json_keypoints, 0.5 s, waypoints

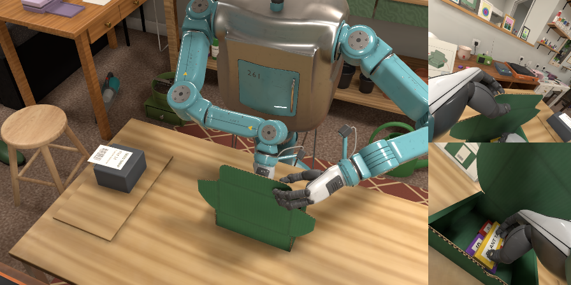R 515 117 762, 0 1 -100, 100 -1 0, 40, tips 15 19 124, 21 74 125, 5 75 125. L 586 184 961, -1 -90 -44, -100 1 0, 25, tips 15 -27 124, 21 -67 125, 4 -67 125. Base. Camera 1248 335 1728, -66 -32 -68, -42 91 -2
{"right": {"points": [514.1, 116.2, 882.2, 484.3, 117.2, 762.1, 544.7, 116.7, 762.3], "thumb": [14.6, 19.1, 124.3], "index": [20.6, 74.2, 125.3], "middle": [4.6, 74.9, 124.9]}, "left": {"points": [587.4, 292.1, 1013.2, 563.5, 184.6, 960.5, 608.8, 184.0, 960.6], "thumb": [15.4, -26.9, 124.3], "index": [20.8, -67.2, 125.4], "middle": [3.8, -67.0, 125.1]}, "base": [0.0, 0.0, 0.000]}

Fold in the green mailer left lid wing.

{"right": {"points": [514.2, 116.1, 878.0, 484.9, 116.6, 757.8, 544.5, 116.1, 758.1], "thumb": [15.2, 19.1, 124.7], "index": [21.4, 74.6, 125.3], "middle": [4.6, 75.9, 125.4]}, "left": {"points": [587.3, 291.9, 1012.8, 571.5, 184.2, 960.1, 600.7, 183.9, 960.2], "thumb": [15.5, -34.8, 124.3], "index": [20.7, -58.1, 125.5], "middle": [3.8, -57.8, 125.2]}, "base": [0.5, -0.3, 0.000]}
